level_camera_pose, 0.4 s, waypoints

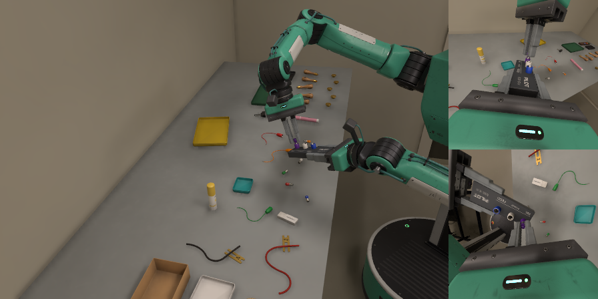R 168 613 970, 26 92 -29, -94 31 13, 9. L 221 621 897, -62 37 69, 74 0 67, 43. Camera 832, -4 55 83, 100 7 0
R542653492526592471406531513009 L555655474438537569574500567043

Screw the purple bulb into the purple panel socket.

R542653493526592471405530509024 L555655474438537569574500567033
